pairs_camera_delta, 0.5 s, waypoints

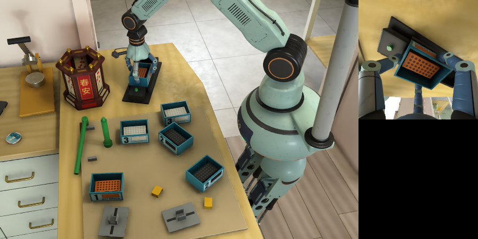R -160 -188 1572, 0 70 71, 15 -70 70, 81, tips 0 -45 146, 43 25 147, -43 25 147. Base. Camera 1046, 1 -71 -70

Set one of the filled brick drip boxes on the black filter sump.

position x=+0 y=+0 z=+0 grip=+10 thumb thumb_x=+0 thumb_y=-8 thumb_z=+0 index index_x=+5 index_y=+3 index_z=+0 middle middle_x=-5 middle_y=+3 middle_z=+0
